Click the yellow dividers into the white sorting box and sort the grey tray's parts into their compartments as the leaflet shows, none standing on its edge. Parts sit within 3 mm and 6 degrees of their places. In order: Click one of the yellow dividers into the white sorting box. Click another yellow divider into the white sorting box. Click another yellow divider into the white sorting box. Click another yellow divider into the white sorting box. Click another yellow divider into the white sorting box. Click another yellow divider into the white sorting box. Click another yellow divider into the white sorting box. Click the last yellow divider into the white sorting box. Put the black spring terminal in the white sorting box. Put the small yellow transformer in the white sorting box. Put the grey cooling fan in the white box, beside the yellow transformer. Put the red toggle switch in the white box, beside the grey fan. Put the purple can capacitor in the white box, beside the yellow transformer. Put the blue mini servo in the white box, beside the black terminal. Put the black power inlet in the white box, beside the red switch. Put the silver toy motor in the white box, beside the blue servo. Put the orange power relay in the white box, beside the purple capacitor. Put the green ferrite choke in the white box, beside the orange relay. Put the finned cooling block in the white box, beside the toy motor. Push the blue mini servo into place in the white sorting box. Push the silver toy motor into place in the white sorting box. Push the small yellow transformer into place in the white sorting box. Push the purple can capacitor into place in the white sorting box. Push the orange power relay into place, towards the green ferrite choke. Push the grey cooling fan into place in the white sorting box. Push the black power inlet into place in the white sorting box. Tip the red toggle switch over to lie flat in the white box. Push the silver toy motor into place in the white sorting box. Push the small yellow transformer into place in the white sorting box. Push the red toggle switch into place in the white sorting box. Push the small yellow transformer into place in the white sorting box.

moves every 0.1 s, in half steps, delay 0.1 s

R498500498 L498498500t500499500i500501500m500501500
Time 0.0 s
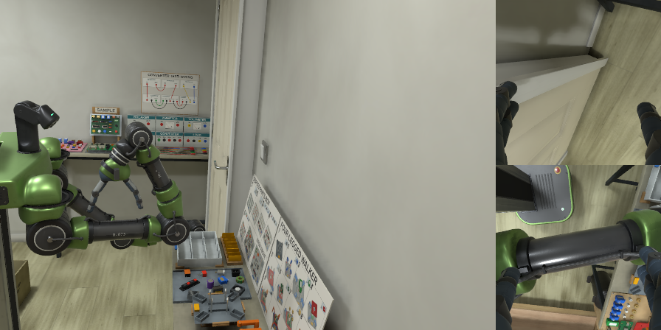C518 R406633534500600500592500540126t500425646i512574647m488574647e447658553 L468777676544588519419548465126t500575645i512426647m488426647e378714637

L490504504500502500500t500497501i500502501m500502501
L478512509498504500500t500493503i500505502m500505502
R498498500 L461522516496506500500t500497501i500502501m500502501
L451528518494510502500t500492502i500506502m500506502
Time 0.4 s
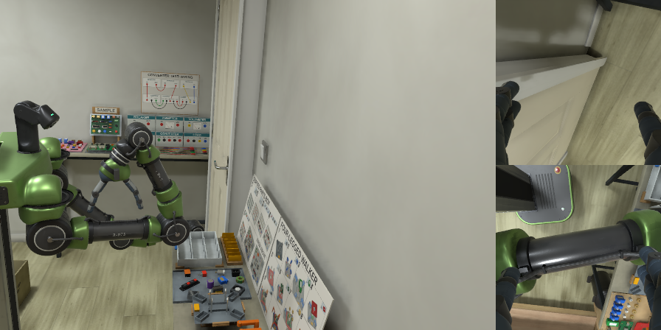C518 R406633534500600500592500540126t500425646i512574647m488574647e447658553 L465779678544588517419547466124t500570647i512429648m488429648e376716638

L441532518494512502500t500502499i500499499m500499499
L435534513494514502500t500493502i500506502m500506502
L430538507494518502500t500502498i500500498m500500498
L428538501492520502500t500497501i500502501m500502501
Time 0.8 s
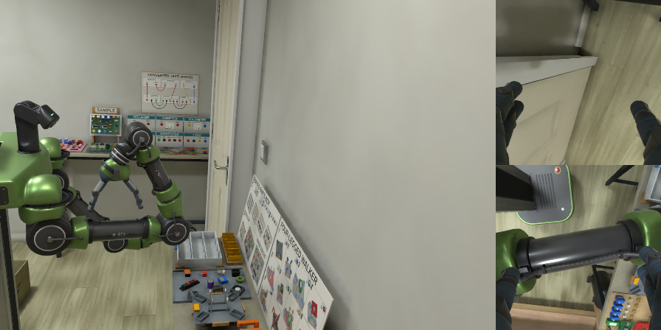C518 R406633534500600500592500540126t500425646i512574647m488574647e447658553 L454786680544589509415545472116t500566648i512433649m488433649e368721638

L426538491492524502500t500491502i500507502m500507502
L425538481492526502500t500502499i500499499m500499499
L425536469492530502500t500496500i500504500m500504500
L428534457494534502500t500506496i500496497m500496497
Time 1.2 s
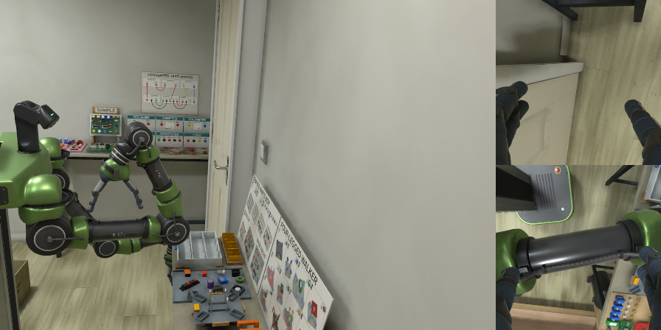C518 R406633534500600500592500540126t500425646i512574647m488574647e447658553 L440793677544590497411543484112t500565648i512435649m488435649e358728636

L430532445494538504500t500502498i500500498m500500498
L433530435494542506500t500499500i500501500m500501500
L435526425496548508500t500488502i500509502m500509502
L437522417498550508500t500498500i500502500m500502500
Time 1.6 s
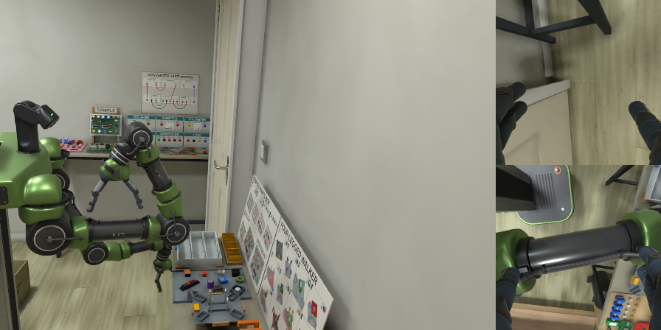C518 R406633534500600500592500540126t500425646i512574647m488574647e447658553 L428798666539591483409540506108t500562647i512437648m488437648e349733629

L438518409500554510500t500493501i500506501m500506501
L440514405501556512500t500504498i500498498m500498498
L440512403503560514500t500500499i500499499m500499499
L442508405505560516500t500491500i500507500m500507500
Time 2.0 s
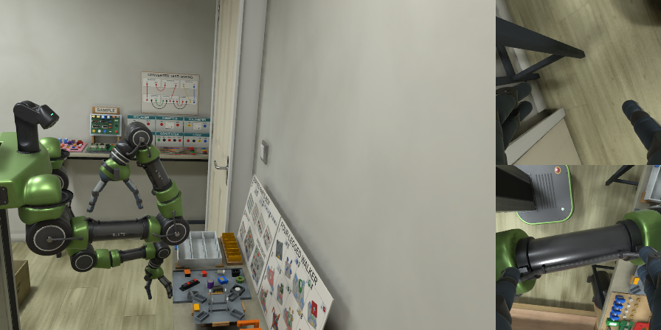C518 R406633534500600500592500540126t500425646i512574647m488574647e447658553 L417802649525593473414534538104t500560647i512440647m488440647e340736621

L442504409509562516500t500501500i500500499m500500499
L444500416511562516500t500493501i500507501m500507501
L443496422513560519500t500504498i500497499m500497499
L447492428515558519500t500497499i500502500m500502500
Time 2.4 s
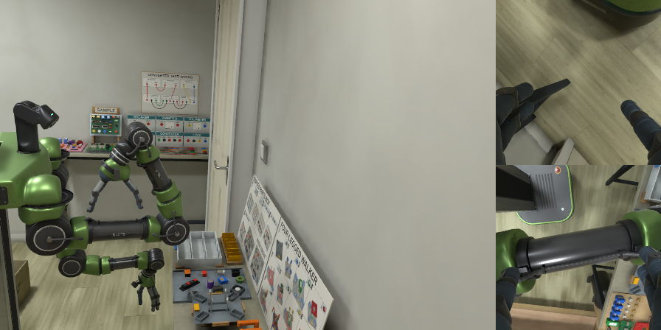C518 R406633534500600500592500540126t500425646i512574647m488574647e447658553 L406802633503596474432521570094t500555647i512444648m488444648e332738615

L453488436515554517500t500503498i500499499m500499499
L458486446515550515500t500495500i500505500m500505500
L462486456515544513500t500501500i500501500m500501500
L469486465516538511500
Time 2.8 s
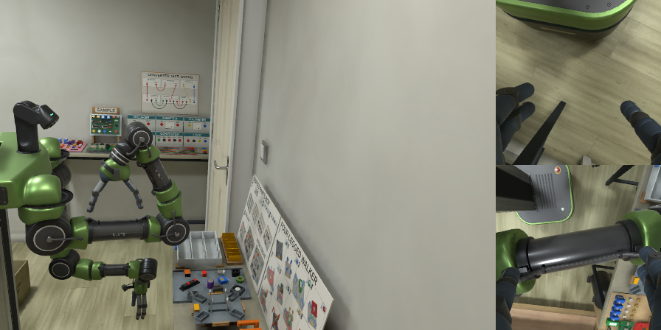C518 R406633534500600500592500540126t500425646i512574647m488574647e447658553 L397800623487598486457507590091t500554646i512446647m488446647e326739612

L477490475512528507500
hold
hold
hold
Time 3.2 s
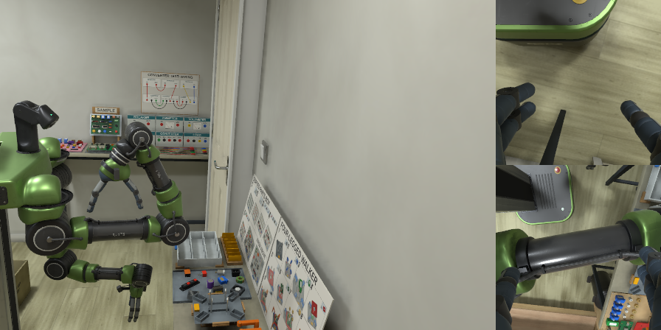C518 R406633534500600500592500540126t500425646i512574647m488574647e447658553 L395799620483598493468501595094t500556646i512445647m488445647e324739612

hold
L500498498
R498492500e500496500 L500492498e504494500
R498486500e500488500 L498484500e502486500
R496476500e500480500 L498476500e502476500
R496470498e500472500 L498470500e502470500
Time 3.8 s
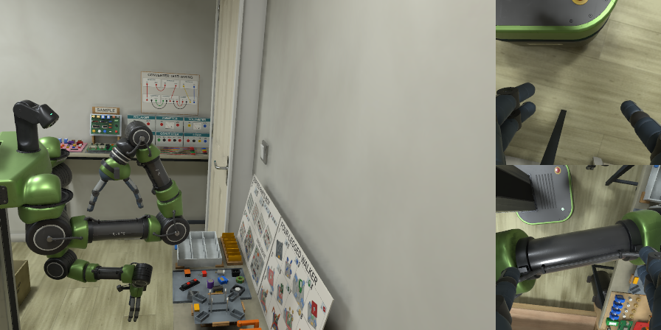C518 R406631534500600500592500540126t500425646i512574647m488574647e447656553 L395797620483598493468502595094t500556646i512445647m488445647e324737612

R498462498e500466500 L500464500e504462500
R498456500e500458498 L500456500e504456500
R498448500e500452500 L498448500e502452500
R498442500e500444500 L498442500e502450500
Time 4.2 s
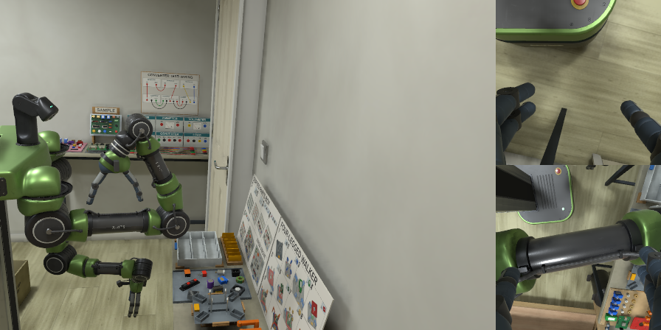C518 R406624534500600500592500540126t500425646i512574647m488574647e447648553 L395790620483598492468502595094t500556646i512445647m488445647e324729612

R498438500e502440500 L498438500e502450500
R498444500e500446500 L500444500e504450500
R496448500e500450500 L500448500e504450500
R498452498e500454500 L498450500e504450500
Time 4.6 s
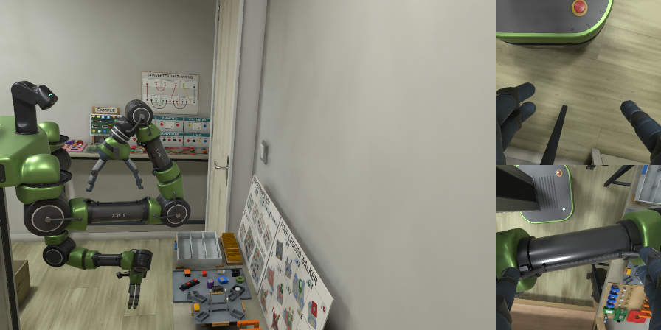C518 R406614534500600500592500540126t500425646i512574647m488574647e447638554 L395779620483598492468502595094t500556646i512445647m488445647e324720612

R498450498e500452500 L498450500e502450500
R498450498e500452500 L498450500e502450500
R496448500e500452500 L500448500e504450500
R496450500e500454500 L500450500e504450500
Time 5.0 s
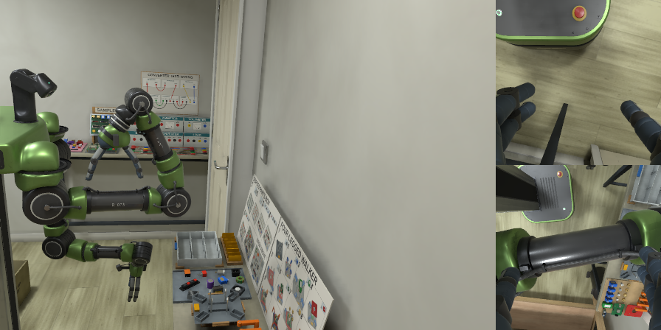C518 R406606534500600500592500540126t500425646i512574647m488574647e447631553 L395772620483598492468502595094t500556646i512445647m488445647e323713612

R498450500e500452500 L498450500e504450500
R498452500e500454500 L498452498e502450500
R498448500e500452500 L498448498e502450500
R498450500e500452500 L498448500e504450500
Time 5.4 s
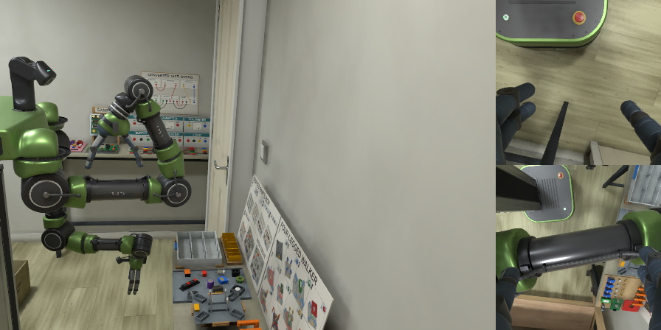C518 R406596534500600500592500540126t500425646i512574647m488574647e447620554 L395761620483598493468502595094t500556646i512445647m488445647e323702612

R498450500e500454500 L498450500e504450500
R498450500e500452500 L498450500e504450500
R496450498e500452500 L500450500e504450500
R496450498e500452500 L500450500e504450500
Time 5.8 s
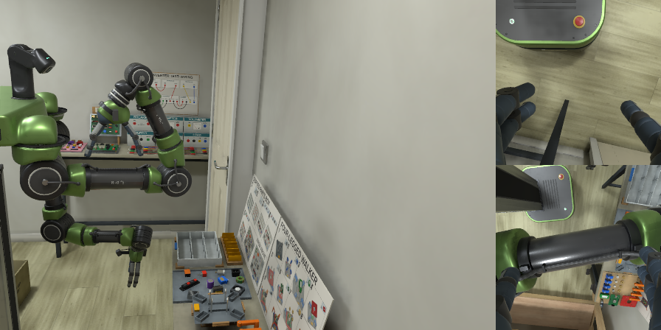C518 R406586534500600500592500540126t500425646i512574647m488574647e447611554 L395752620483598492468502595094t500556646i512445647m488445647e323693612

R496448498e500450500 L498448500e504450500
R498448500e500452500 L498448500e502450500
R498450500e500452500 L498450500e502450500
R498452500e500456500 L498452500e504450500
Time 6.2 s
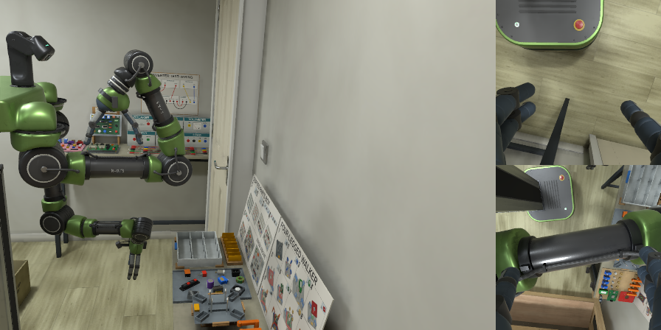C518 R406577534500600500592500540126t500425646i512574647m488574647e447601554 L395743620483598492468502595094t500556646i512445647m488445647e323684612

R498450500e500452500 L498450500e504450500
R498450500e500452500 L498450498e504450500
R496448500e500450500 L498448498e504450500
R496448498e500450500 L498446500e504450500
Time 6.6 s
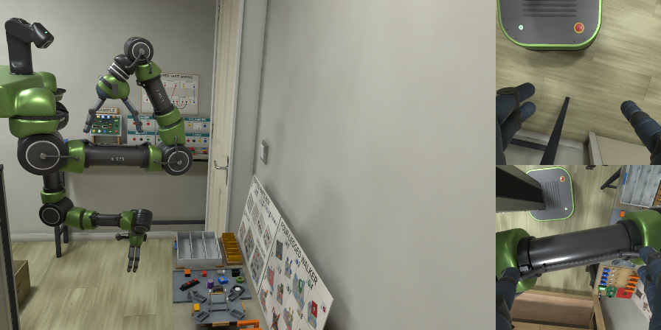C518 R406568534500600500592500540126t500425646i512574647m488574647e447593554 L395734620483598493468502595094t500556646i512445647m488445647e323675612

R496450498e500452498 L500450500e504450500
R498450498e500454498 L500450500e504450500
R498450500e500454500 L498452500e504450500
R498448500e500452500 L498448500e502450500
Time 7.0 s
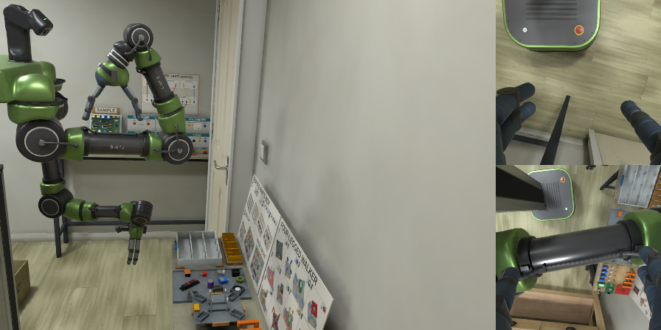C518 R406559534500600500592500540126t500425646i512574647m488574647e447583553 L395725620483598492468502595094t500556646i512445647m488445647e324666612

R496450500e500452500 L498450500e502450500
R496450500e500452500 L498448500e504450500
R496450500e500454500 L498450500e504450500
R498450500e500452500 L498448500e504450500
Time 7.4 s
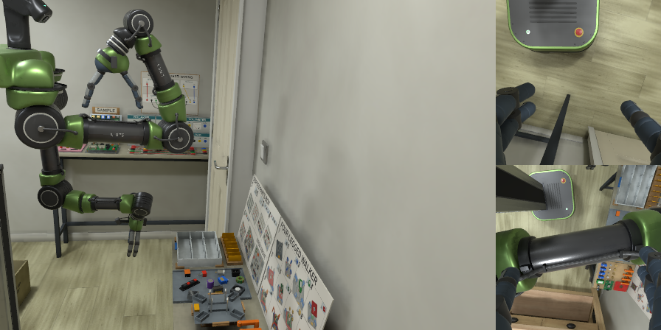C518 R406550534500600500592500540126t500425646i512574647m488574647e447574554 L395716620483598492468502595094t500556646i512445647m488445647e323657612

R498450500e500454498 L498450500e504450500
R498448498e500452498 L498448498e504450500
R498450498e500452498 L498450498e504450500
R496454498e500456500 L498454500e504450500
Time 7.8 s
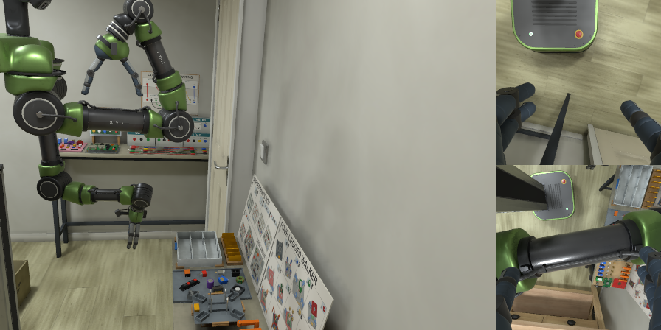C518 R406541534500600500592500540126t500425646i512574647m488574647e447565553 L395707620483598492468502595094t500556646i512445647m488445647e323648612

R496462500e498464500 L498462500e504450500
R496468500e498472500 L498468500e504458500
R498476500 L498476500e504470500
R498484500 L498484500e504484500
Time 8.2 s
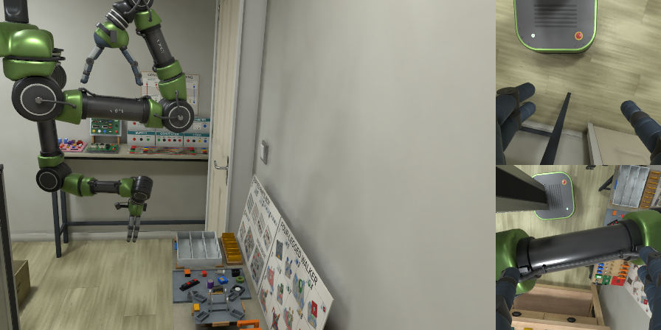C518 R406534534500600500592500540126t500425646i512574647m488574647e447559553 L395700620483598493468502595094t500556646i512445647m488445647e323640612

hold
hold
hold
R496496498 L498496500
R496488498e500492500 L498488498e504490500
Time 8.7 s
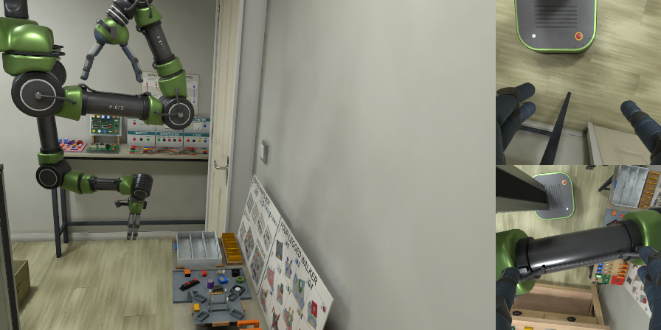C518 R407533534500600500592500540126t500425646i512574647m488574647e447558553 L395699620483598492468502595094t500556646i512445647m488445647e323639612

R496474500e500478500 L498474498e504476500
R496458500e500462500 L498458500e504460500
R496444500e500448500 L498444500e504452500
R496436498e502438500 L498436500e504450500
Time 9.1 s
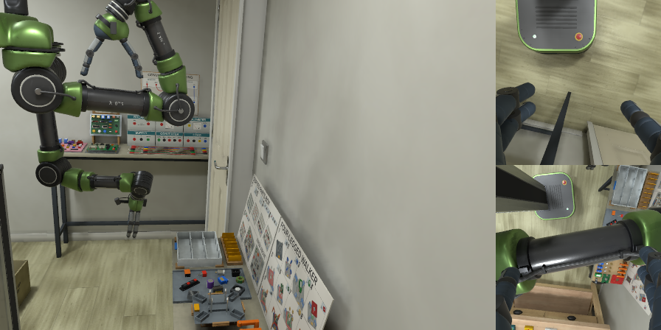C518 R406528534500600500592500540126t500425646i512574647m488574647e447552554 L395694620483598493468502595094t500556646i512445647m488445647e323633612

R498440498e502444500 L498440500e504450500
R498448500e500452498 L498448500e504450500
R498450500e500454500 L498450500e504450500
R498450500e500454500 L498450500e504450500
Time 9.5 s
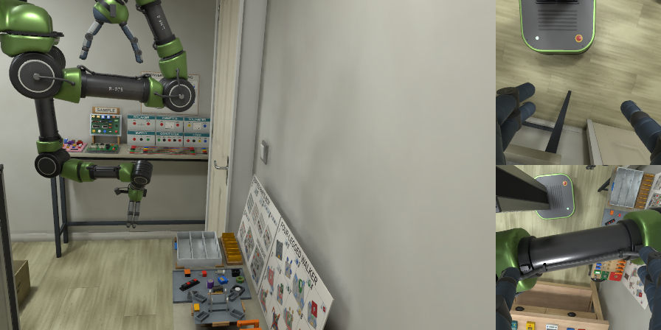C518 R406518534500600500592500540126t500425646i512574647m488574647e447544553 L395684620483598493468502595094t500556646i512445647m488445647e323626612

R496450500e500452500 L498448500e504450500
R496450498e500452500 L498448500e504450500
R496454498e500458500 L498454498e504450500
R496466498e498470498 L498468498e506454500
